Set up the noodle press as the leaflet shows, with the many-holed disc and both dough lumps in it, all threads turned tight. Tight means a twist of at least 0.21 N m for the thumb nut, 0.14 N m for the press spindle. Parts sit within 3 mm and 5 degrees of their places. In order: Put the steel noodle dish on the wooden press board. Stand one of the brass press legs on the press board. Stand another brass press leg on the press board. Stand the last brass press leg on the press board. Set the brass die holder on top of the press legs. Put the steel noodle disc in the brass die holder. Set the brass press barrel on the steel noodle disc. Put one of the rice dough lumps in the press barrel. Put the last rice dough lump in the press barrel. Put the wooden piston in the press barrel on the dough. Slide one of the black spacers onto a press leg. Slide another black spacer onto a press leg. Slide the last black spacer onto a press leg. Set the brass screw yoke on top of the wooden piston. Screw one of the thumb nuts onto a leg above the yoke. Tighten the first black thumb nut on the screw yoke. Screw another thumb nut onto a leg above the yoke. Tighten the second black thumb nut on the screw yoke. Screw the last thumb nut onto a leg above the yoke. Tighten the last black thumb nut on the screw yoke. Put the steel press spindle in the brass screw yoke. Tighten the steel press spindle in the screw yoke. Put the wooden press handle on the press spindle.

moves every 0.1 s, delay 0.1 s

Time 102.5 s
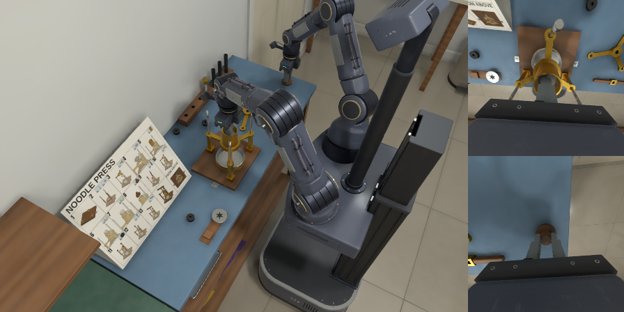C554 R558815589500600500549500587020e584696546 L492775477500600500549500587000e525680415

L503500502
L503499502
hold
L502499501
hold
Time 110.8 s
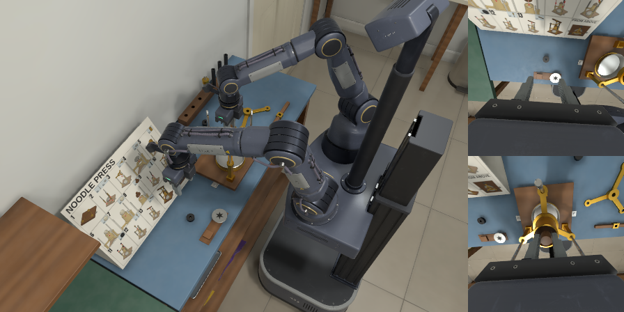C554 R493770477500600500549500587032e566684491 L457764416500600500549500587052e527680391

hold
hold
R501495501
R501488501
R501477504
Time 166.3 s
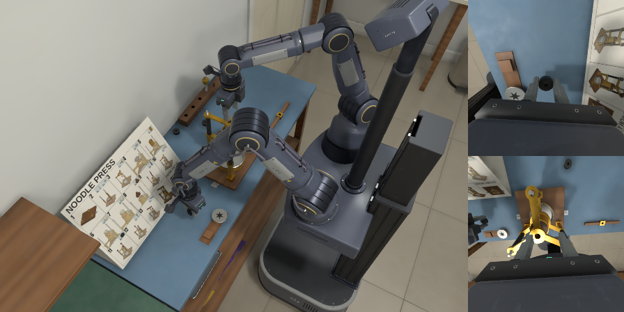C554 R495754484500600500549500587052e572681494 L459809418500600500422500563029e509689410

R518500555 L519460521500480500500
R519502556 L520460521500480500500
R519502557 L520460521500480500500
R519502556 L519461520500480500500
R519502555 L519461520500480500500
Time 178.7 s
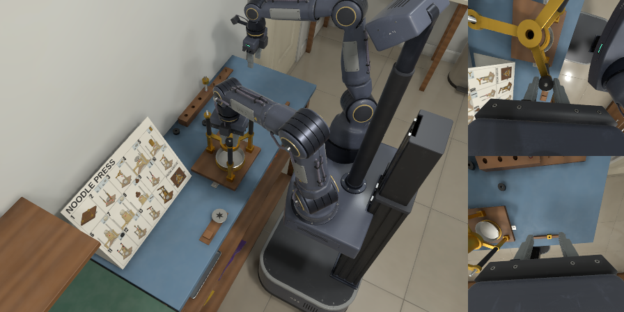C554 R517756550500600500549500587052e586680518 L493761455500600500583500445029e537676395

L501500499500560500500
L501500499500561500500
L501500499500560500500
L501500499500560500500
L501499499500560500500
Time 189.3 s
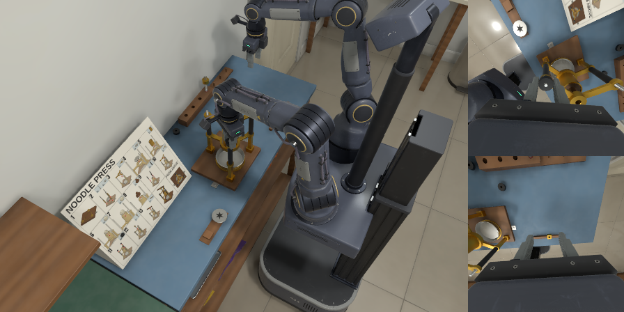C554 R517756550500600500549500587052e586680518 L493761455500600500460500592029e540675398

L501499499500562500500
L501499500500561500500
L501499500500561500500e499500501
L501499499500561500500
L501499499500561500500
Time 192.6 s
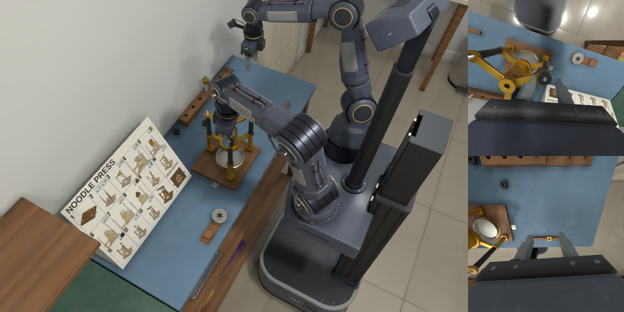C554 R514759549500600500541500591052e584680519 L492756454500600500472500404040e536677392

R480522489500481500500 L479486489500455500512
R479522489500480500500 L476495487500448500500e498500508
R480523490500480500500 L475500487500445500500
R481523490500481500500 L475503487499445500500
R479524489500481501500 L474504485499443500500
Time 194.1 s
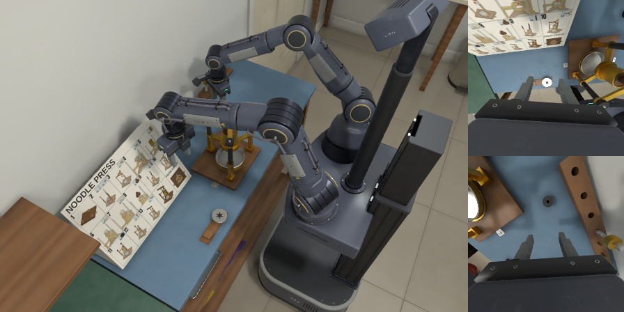C554 R480796533500600500441500581052e551702521 L453756435501600500560499580052e525680408

R479523489500480500500 L496500498500489500500
R480522490500481500500
R481521491500483500500
R484519492500485501500
R489513494500489501500
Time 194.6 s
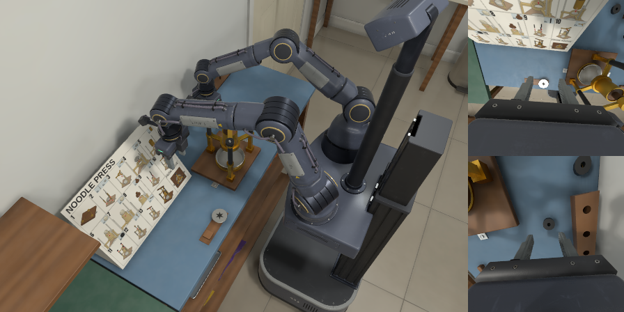C554 R469809528501600500416501555052e539716521 L451756434501600500548500587052e524681410

R493508496500493501500
R497503498500496500500
hold
hold
hold
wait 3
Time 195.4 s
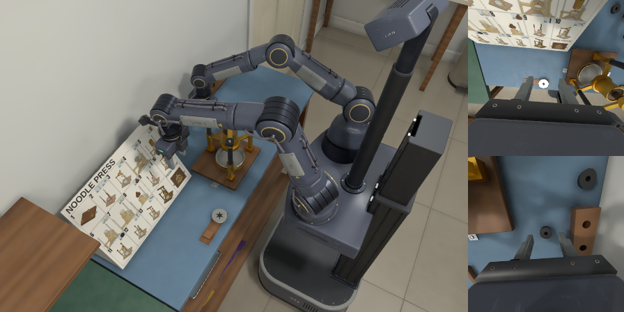C554 R467811527500600500413501549052e537719520 L451756434501600500549500587052e524681409

L502499501
hold
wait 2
R501504500
R501509500
R501516500
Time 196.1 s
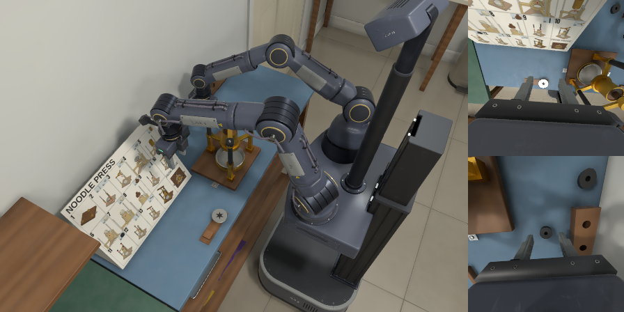C554 R467812527500600500413501549052e537719520 L452756435501600500549500587052e524680410

R501518500
R501514500
R501508500500500501500
R501502500
hold
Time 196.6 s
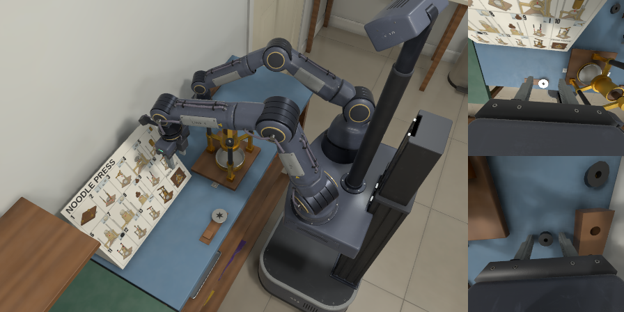C554 R466819527500600500413500549052e535723521 L452756435501600500549500587052e524681410

hold
R501499500500500500460
R501499500500500500460
R501499500500500500460
R501499500500500500460
R501499500500500500465
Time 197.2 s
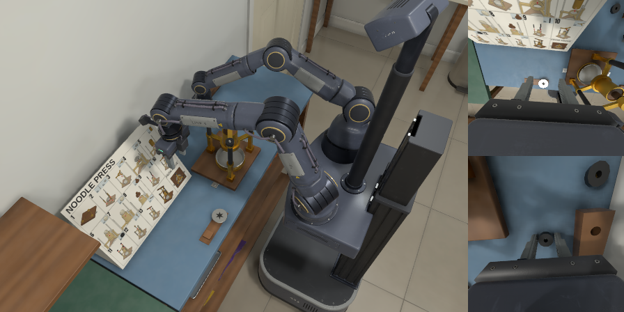C554 R466819527500600500413500549029e536723521 L452756435501600500549500587052e524681410

hold
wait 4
R502495500
R503490499500499500500
R506480496500493500500
R511471492500486500500
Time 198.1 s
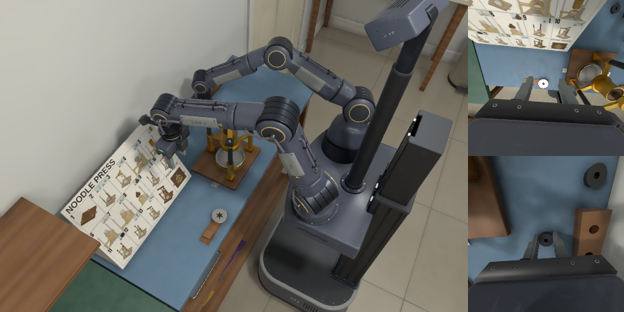C554 R467817526500600500412500548028e536722521 L452756435501600500549500587052e524681410

R518462486500476500500
R524457480500467500500
R528454477500460500500
R529455477500458500500
R530455477500458500500 L501499500
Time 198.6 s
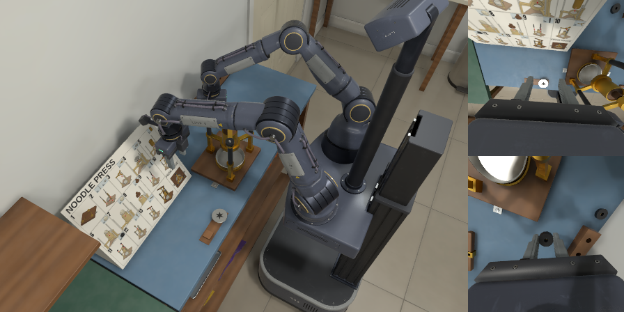C554 R477796518499600500400499496028e547706521 L452756434501600500549500587052e524681410

R530455476500458499500
R530454475500458499500
R530455476500458499500
R530456476499458500500
R530456476499458500500
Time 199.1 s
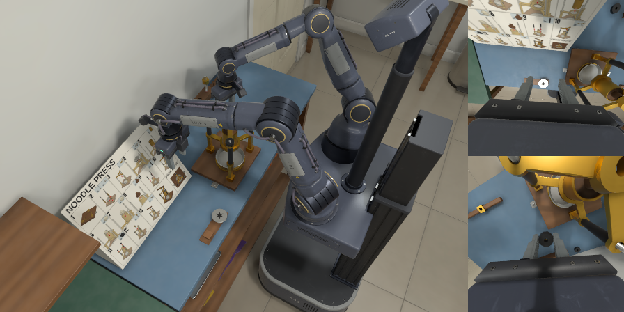C554 R492773505500600500430500429028e564692523 L452756434501600500549500587052e524681410

R531455476500457500500
R530459476500457499500
R529469476500458499500e521490498
R527479478500461499500
R522489483500470500500
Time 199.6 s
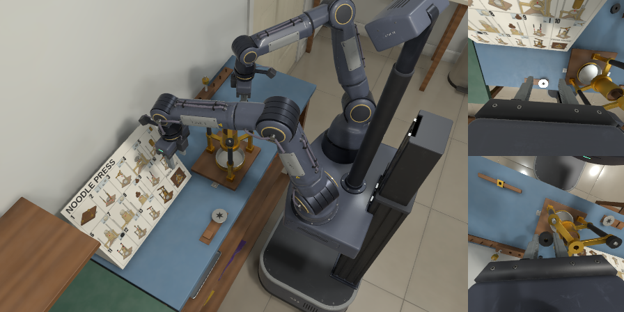C554 R507754493500600500498500400028e578684523 L452756435501600500549500587052e524681410

R515497489499480500500
R508501494499490500500
hold
hold
R501499500500500500500
hold
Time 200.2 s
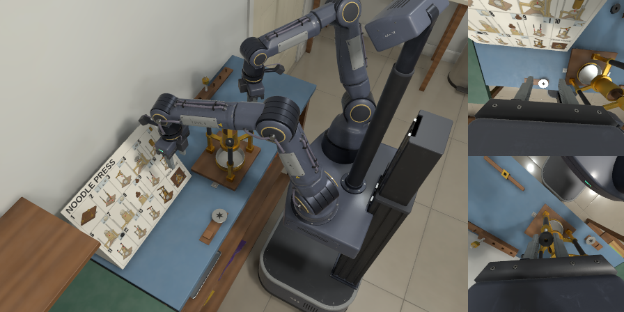C554 R512752488500600500524500403028e582683523 L452756434501600500549500587052e524681410

R501502500
R501505500
R502509500
R502510500
R501509500
R501505500
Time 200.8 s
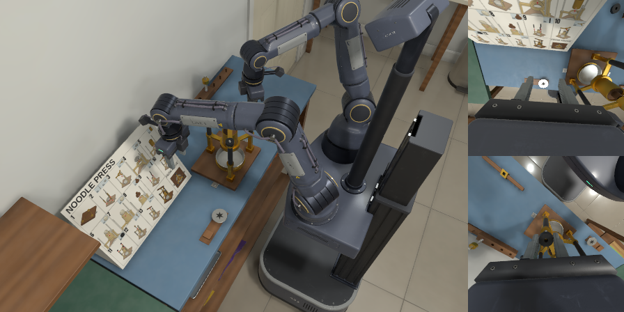C554 R512756488500600500524500403028e581683523 L452756434501600500549500587052e524681410

R501502500
hold
hold
R501503500
R501507500
R501508500
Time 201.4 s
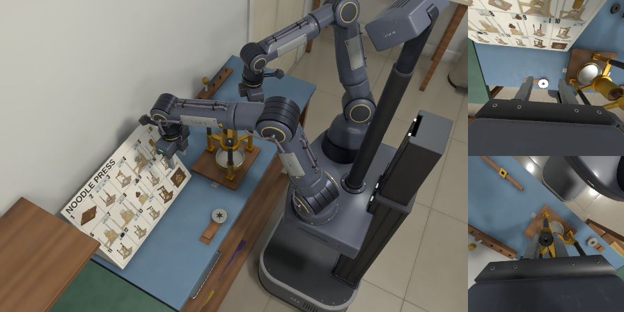C554 R512758488500600500524500403028e581683524 L452756434501600500549500587052e524681410

R501505500500504500500
R501502500500524500500
R501501500500546500500
R501501500500558500500
R501501500500562500500
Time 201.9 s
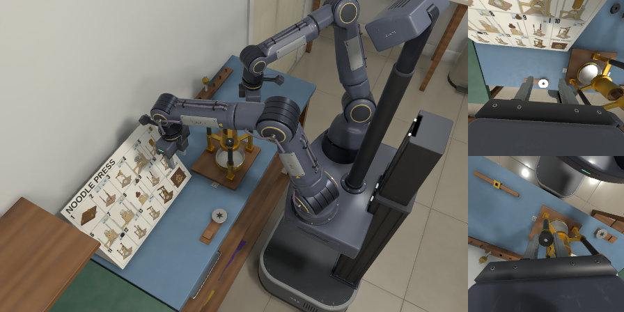C554 R512760488500600500482500402028e581682521 L452756434501600500549500587052e524681410

R501501500500562500500
R501501500500562500500
R501501500500563500500
R501501500500563500500
R501501500500562500500
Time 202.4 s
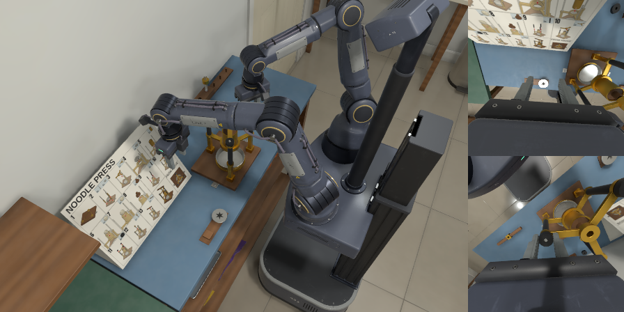C554 R512760488500600500408500460028e582681517 L452756434501600500549500587052e524681410

R502501500500562500500
R502501500500561500500
R501501500500561500500
R501501500500562500500
R501501500500563500500e502496485
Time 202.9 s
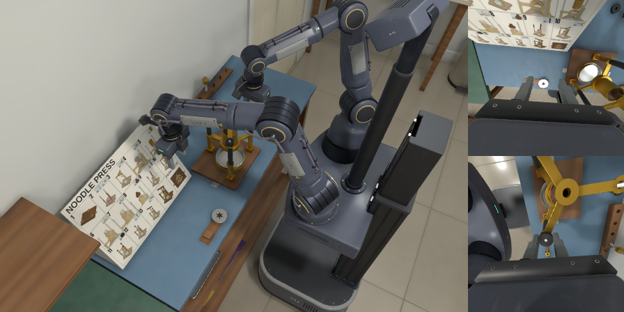C554 R512760488500600500421500562028e584679512 L452756434501600500549500587052e524681410

R501501500500562500500
R501501500500562500500
R501501500500562500500
R502501500500562500500
R502501500500562500500
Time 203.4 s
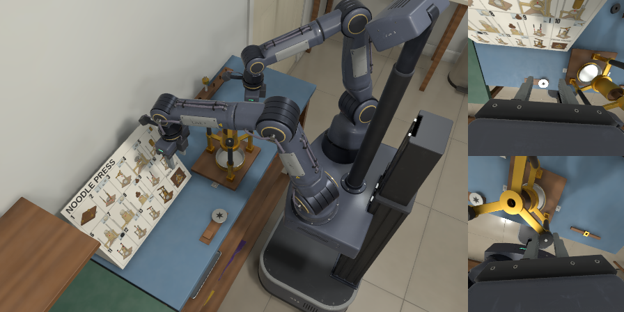C554 R512760488500600500519500598028e585677505 L452756434501600500549500587052e524681410

R501501500500562500500
R501501500500561500500
R501501500500561500500
R502501500500561500500
R501501500500563500500
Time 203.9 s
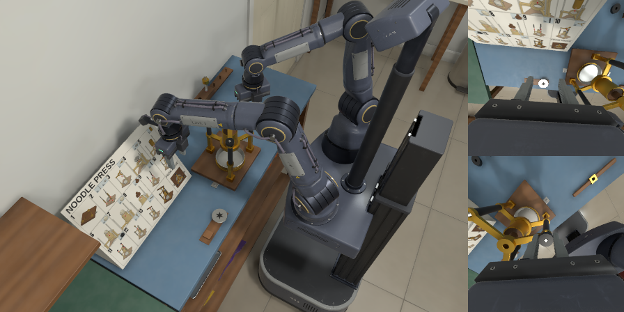C554 R512760488500600500596500529028e586676499 L452756434501600500549500587052e524681410

R501501500500563500500
R501501500500562500500e500500479
R501501500500562500500
R502501500501562500500
R502501500501561500500e499502474
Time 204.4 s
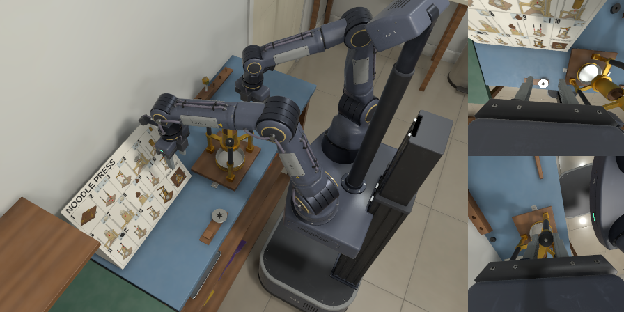C554 R512760489500600500570500428028e586676490 L452756434501600500549500587052e524681410

R502501500500557500511e498505460
R501501500500539500500
hold
hold
hold
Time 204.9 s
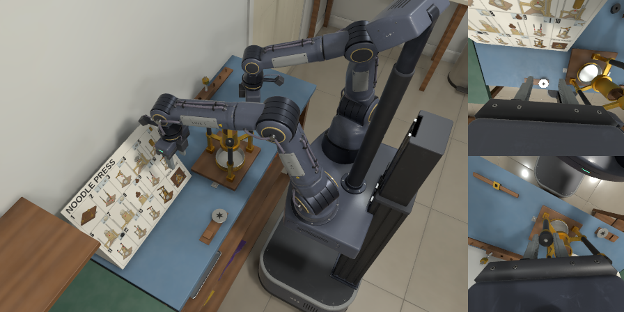C554 R512760488500600500501500400034e586677478 L452756434501600500549500587052e524680410

hold
hold
hold
R501499500500476500500e500501496
R501499500500452500500
R502499500500440500500
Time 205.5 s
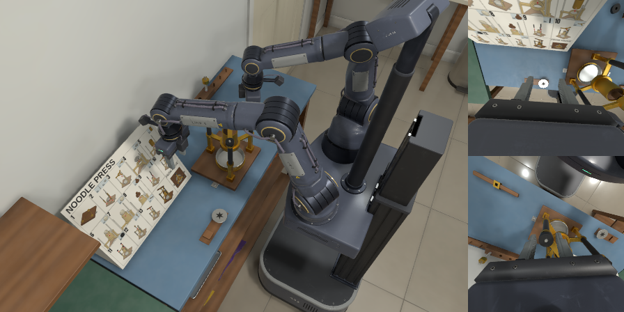C554 R512760488501600500523500403039e586677478 L452756434501600500549500587052e524681410

R502499501500440500500
R502500501500439500500
R501500501500438500500
R501499500499439500500
R501499500499440500500
